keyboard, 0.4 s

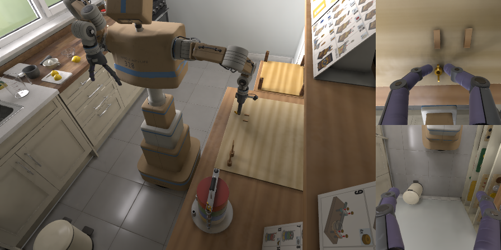R -424 564 816, 0 100 0, 95 0 -32, 126, tips 0 -74 146, 0 74 147. L 254 922 933, 0 100 0, -32 0 -95, 18, tips 0 17 146, 0 -17 147. Base. Camera 957, -5 74 67, 100 7 0

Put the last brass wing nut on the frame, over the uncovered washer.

L> f6 x1
